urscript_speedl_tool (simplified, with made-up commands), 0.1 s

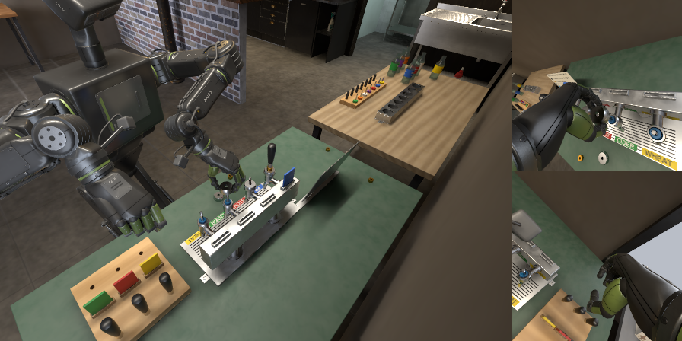R -211 453 310, 1 100 0, 86 -1 -51, 15, tips 17 26 106, 17 68 108, 6 43 74, -10 41 66, -22 39 59. L -70 558 518, 0 100 0, -100 0 3, 34, tips 15 -22 124, 24 -70 125, 6 -70 125, -10 -43 56, -22 -42 51. Base. Camera 1590, 2 69 73, 100 -3 0

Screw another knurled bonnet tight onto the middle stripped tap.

right: speedl(in_tool([0.000, 0.000, 0.000, 0.00, 0.00, 0.00]), a=5)
right: rq_move(214)
right: set_thumb([0.000, 0.000, 0.000])
right: set_index([0.000, 0.000, 0.000])
right: set_middle([0.000, 0.000, 0.000])
right: set_ring([0.000, 0.000, 0.000])
right: set_little([0.000, 0.000, 0.000])
left: speedl(in_tool([0.000, 0.000, 0.000, 0.00, 0.00, 0.00]), a=5)
left: rq_move(205)
left: set_thumb([0.000, 0.000, 0.000])
left: set_index([0.000, 0.000, 0.000])
left: set_middle([0.000, 0.000, 0.000])
left: set_ring([0.000, 0.000, 0.000])
left: set_little([0.000, 0.000, 0.000])
set_base([0.000, 0.000, 0.00])
